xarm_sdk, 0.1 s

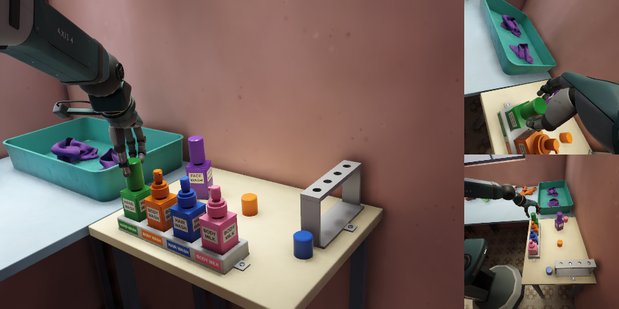R 508 306 950, 0 0 -100, 84 54 0, 53, tips 15 13 124, 24 81 126, 7 81 125. Base. Camera 7 -395 1269, 71 61 -35, 63 -78 -7
arm.set_servo_cartesian([508.1, 306.4, 950.4, -180.0, -0.1, 122.7])
arm.set_gripper_position(473)
arm.move_thumb(15.0, 12.6, 124.4)
arm.move_index(24.0, 81.1, 125.9)
arm.move_middle(6.5, 81.0, 125.2)
base.move(0.0, 0.0, 0.0)

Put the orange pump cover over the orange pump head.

arm.set_servo_cartesian([508.8, 305.3, 958.2, -180.0, 0.0, 122.6])
arm.set_gripper_position(482)
arm.move_thumb(15.1, 11.4, 124.4)
arm.move_index(24.0, 81.8, 125.9)
arm.move_middle(6.5, 81.1, 125.1)
base.move(0.1, 0.0, 0.0)
